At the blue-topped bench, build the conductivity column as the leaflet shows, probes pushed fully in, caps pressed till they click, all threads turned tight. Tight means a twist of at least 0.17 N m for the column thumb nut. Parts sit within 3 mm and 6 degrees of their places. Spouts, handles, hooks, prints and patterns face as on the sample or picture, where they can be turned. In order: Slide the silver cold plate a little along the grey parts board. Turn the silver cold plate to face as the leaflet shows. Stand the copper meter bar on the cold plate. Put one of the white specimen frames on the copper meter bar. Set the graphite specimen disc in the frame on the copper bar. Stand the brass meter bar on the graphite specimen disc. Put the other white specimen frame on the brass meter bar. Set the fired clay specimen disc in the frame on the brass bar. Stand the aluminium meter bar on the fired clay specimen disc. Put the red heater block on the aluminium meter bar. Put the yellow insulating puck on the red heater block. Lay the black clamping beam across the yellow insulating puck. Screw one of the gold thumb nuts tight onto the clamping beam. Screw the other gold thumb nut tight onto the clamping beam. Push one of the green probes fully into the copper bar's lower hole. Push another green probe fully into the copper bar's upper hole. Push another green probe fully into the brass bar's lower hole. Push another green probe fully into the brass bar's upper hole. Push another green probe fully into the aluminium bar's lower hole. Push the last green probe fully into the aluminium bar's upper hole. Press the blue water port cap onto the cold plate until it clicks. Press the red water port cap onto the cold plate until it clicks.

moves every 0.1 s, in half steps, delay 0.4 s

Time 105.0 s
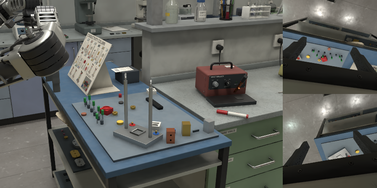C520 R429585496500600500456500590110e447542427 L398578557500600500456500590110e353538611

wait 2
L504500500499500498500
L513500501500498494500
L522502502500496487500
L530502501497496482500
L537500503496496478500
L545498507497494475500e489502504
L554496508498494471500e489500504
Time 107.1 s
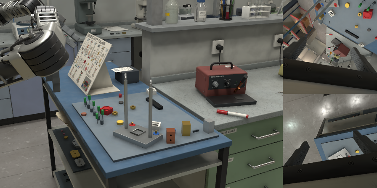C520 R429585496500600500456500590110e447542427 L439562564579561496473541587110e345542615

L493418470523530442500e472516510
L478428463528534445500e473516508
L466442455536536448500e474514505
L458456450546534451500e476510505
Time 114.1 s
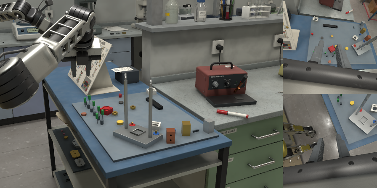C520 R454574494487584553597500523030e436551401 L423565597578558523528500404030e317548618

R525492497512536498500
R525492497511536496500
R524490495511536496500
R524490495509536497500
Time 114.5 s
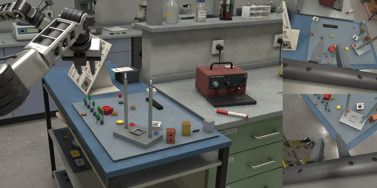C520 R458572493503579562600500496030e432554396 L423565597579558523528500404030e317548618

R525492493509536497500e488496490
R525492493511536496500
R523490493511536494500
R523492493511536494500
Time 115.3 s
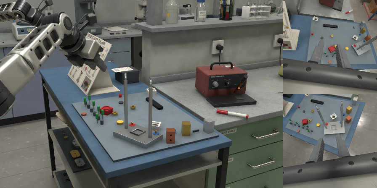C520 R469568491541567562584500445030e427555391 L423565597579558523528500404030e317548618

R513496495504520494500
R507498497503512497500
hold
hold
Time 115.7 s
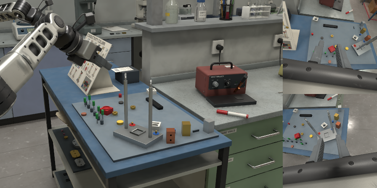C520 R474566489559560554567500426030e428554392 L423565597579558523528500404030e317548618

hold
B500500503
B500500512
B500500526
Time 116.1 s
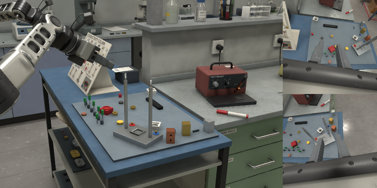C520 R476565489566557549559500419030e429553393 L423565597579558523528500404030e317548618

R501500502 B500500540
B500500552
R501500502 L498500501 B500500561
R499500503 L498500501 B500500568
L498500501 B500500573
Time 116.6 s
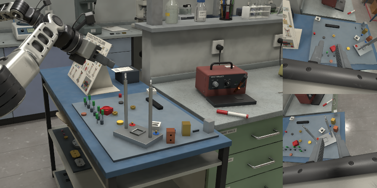C520 R476565493564557551562500422030e433553396 L419565600578558526531500405030e313548616

L498500501 B500500575
R500500500 B500500575
B500500572
B500500566
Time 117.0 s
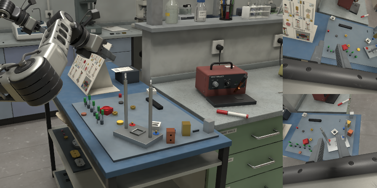C520 R474565517554557562575500434030e448553414 L399565611572558539548500412030e291548609

B500500557
B500500546
R501500497 L502500499 B500500534
B500500521
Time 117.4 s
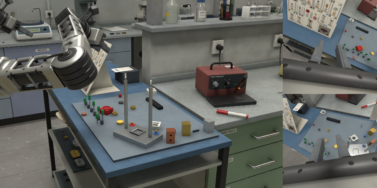C520 R464565545539557572588500452030e463553439 L370565621562558554566500425030e266549594

L503500501 B501500509
R501500497 L504500500 B510500501
B524500499
B540500500
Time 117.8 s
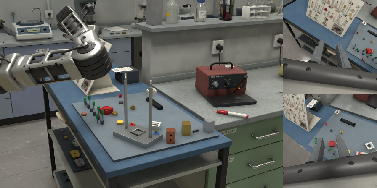C520 R455565562528557577594500465030e469553457 L351565623553558562576500435030e252549582

B551500500
B555500500
B553500500
B546500500
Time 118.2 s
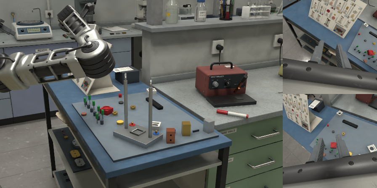C520 R456565566527557578594500467030e472553462 L352565626552557563577500436030e254548585

B535500500
B519500500
B505500497
B498500488
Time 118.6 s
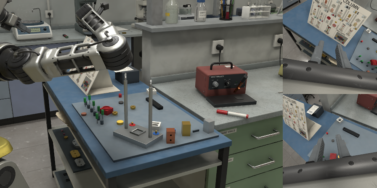C520 R468565587527557577594500467030e483553481 L364565647552558563577500436030e265548604

B498500475
R502500499500502500500 B500500461
L503502501500502500500 B501500448
R502500499 L502500499 B500500438
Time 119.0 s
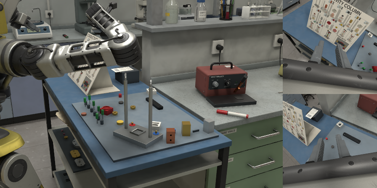C520 R473565596527557577594500466030e488553490 L369566656552558563577500436030e270548613

R501500497 B500500431
B500500427
L502500499 B501500425
R500500500 B500500425
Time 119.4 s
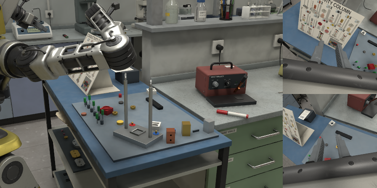C520 R480565582536557574590500456030e483553476 L383565654559558557569500428030e280548622

B500500428
B500500435
B500500443
R501500502 B500500453
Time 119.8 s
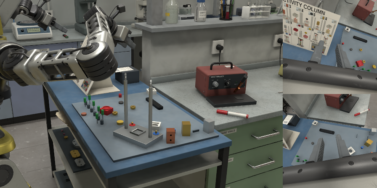C520 R490565555551557564578500437030e470553451 L410565646570558542552500414030e303548638

L498500501 B500500465
R501500502 B500500479
L499500503 B500500492
R500500504 L497500503
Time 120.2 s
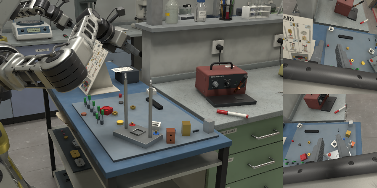C520 R494565529563557553564500423030e454553431 L434565634577558528534500406030e327548647

R499500503
hold
hold
R497510503498502501500
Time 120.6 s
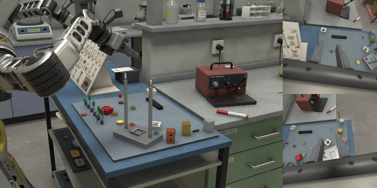C520 R494565520566557548558500419030e447553425 L442565628579558522527500404030e336548649

R494522507499506503500
R488542513498512505500
R481560518496518508503
R474576522495522508500
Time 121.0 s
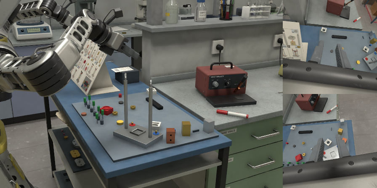C520 R494565520567557548558500419030e447553425 L441565629579557522527500404030e335549649

R469584525493524509500
R466586528495526508500e549480574
R462584529496526508500e549484586
R464584530500522504500e546498590
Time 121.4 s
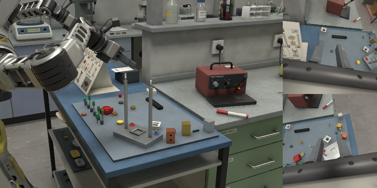C520 R491576523568561540550501413033e451552429 L441565629579557522527500404030e335549649

R467584532499518503500
R473586529501514502500
R479588529501512502500
R484592525500510500500e525544578
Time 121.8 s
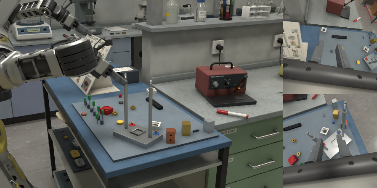C520 R483594529571566524533500406033e461549444 L441565629579558522527500404030e335548649

R488592524500508500500
R492584520
R495572515500504500500
R496552508
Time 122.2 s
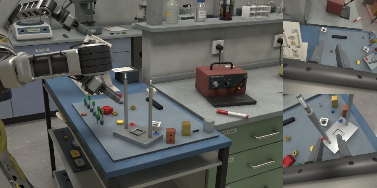C520 R478613536572567517523500403033e469554463 L441565629579558522527500404030e335549649

R498532505
hold
R500504500
hold
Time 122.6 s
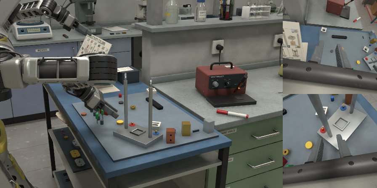C520 R476630540573567514519500402033e472565475 L441565629579558522527500404030e335548649

R500500500
hold
R507502502
R516506503e498496501
R525512504500502500500e500498500
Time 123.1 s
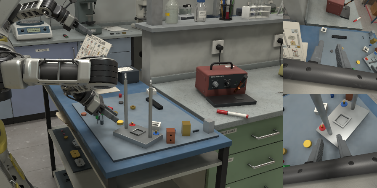C520 R476633540573567514519500402033e472568477 L441565629579557522527500404030e335548649

R532516505e500502496
R532518505e502502493
R529518504
R526514505
R521512505
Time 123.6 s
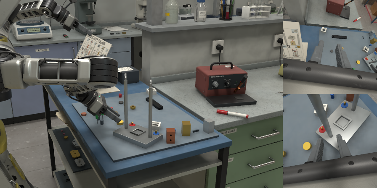C520 R479634541573567514518500402033e472568477 L441565629579558522527500404030e335549649

R516508503
R509506501
hold
hold
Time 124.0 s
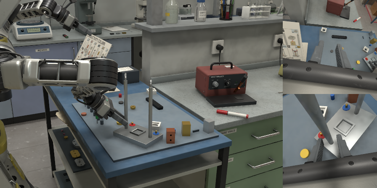C520 R486638542573567513518500402033e472569476 L441565629579557522527500404030e335549649

R500500500501500502474
hold
R500498500500500500500
hold
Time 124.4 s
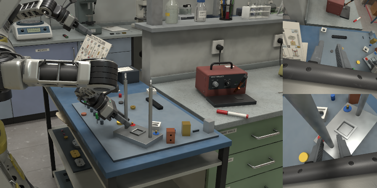C520 R488639542573567513518500402033e472569476 L441565629579557522527500404030e335549649

hold
hold
hold
R497498499
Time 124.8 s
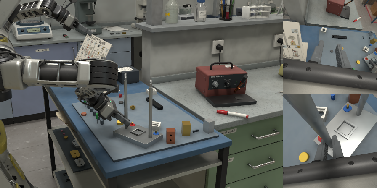C520 R488639542573567514518500402013e472569475 L441565629579558522527500404030e335549649

R492498496
R485498493
R474498486
R461498481
R451498478
R449498476
R449498478e501502502
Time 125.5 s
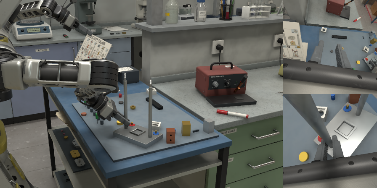C520 R487639542573567514519500402013e472570475 L441566629579558522527500404030e335549649

R453498481e500500506
R458496484
R464496488
R471496492
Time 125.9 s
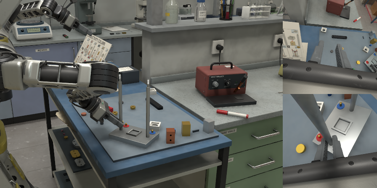C520 R480639538573566513518500402013e472571474 L442566629579558522527500404030e335549649

R477496496
hold
hold
hold
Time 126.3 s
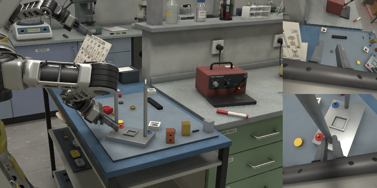C520 R476639536574566514518500402013e472571475 L442565629579558522527500404030e335549649

R475496496
R468496495
R464496494
R464496494
R468496495
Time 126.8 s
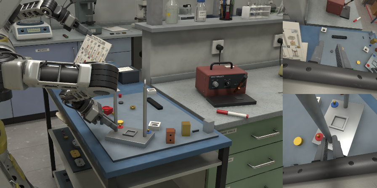C520 R475639535573567513518500402013e472572475 L441566629579558522527500404030e335549649

hold
hold
hold
R491498499
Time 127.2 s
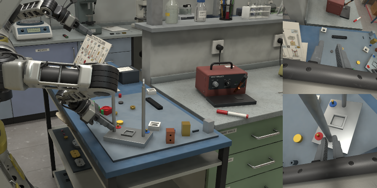C520 R472639534574566513518500402013e472573476 L442566629579558522527500404030e335549649

R497500499501498502521
R499500498
R502500499
hold
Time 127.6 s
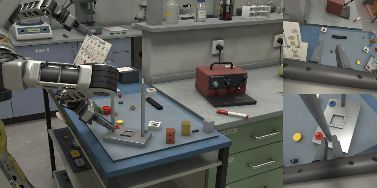C520 R471639534573567513517500402013e472573476 L441565629579558522527500404030e335549649

R500500500
R493496498
R484492497
R471484496
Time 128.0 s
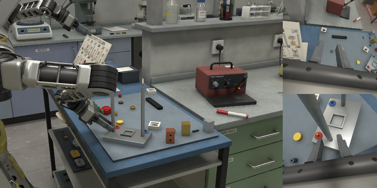C520 R471639534573567514518501402034e472573475 L441565629579557522527500404030e335549649

R461472498e503490520
R460454506499500503500e501476532
R464440518497498503500e499446543 Le502498499
R476428532498496505500e494412547
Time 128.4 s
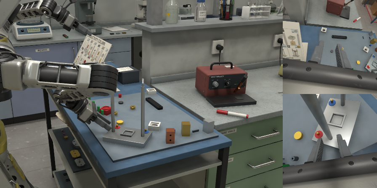C520 R469638533573567514518500402034e472573475 L441565629579558522527500404030e335549649

R490418547499494509500e490410525
R501412555498492511500e488426502
R508412557496490512500
R515414556495486515500
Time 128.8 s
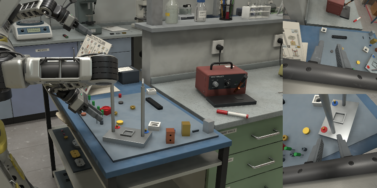C520 R461627536571569514520500402034e472567481 L441565629579558522527500404030e335548649

R520416554496480517500
R524422548494476519500
R530428540494474519540
R532440529492472520540
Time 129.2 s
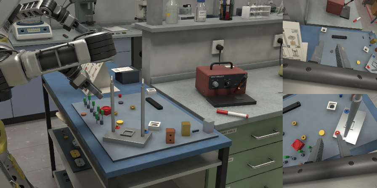C520 R461609547564575517526499403034e470550484 L441565629579557522527500404030e335549649

R533452515490470519540
R534466500489468517530
R534474487489468517500
R533482473487468516500
